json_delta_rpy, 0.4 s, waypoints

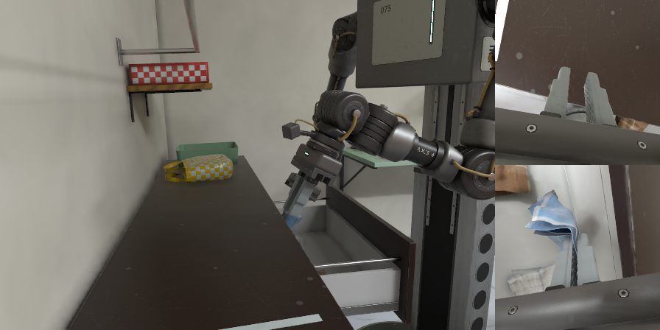R 307 -289 767, 62 -2 -79, 76 -25 60, 3. L 547 114 940, 45 -15 -88, -24 -97 4, 18. Base. Camera 896 662 1162, -42 -89 -20, -90 43 -4

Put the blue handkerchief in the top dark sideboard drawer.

{"right": {"position": {"x": 26.0, "y": -7.9, "z": -48.3}, "rotation": {"roll": -2.0, "pitch": -5.9, "yaw": 0.6}}, "left": {"position": {"x": 0.2, "y": 0.2, "z": -0.1}}, "base": {"forward": -0.1, "left": 0.0, "turn_left": 0.0}}
